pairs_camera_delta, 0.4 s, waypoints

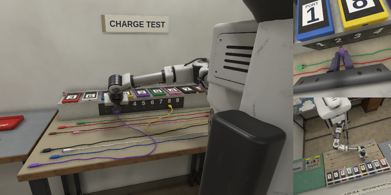R -160 72 878, -14 57 81, 97 -7 21, 15. Base. Camera 410, 0 -94 -33

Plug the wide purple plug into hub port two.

position x=-1 y=-1 z=+11 grip=-15 | base forward=+0 left=+0 turn_left=+0.0
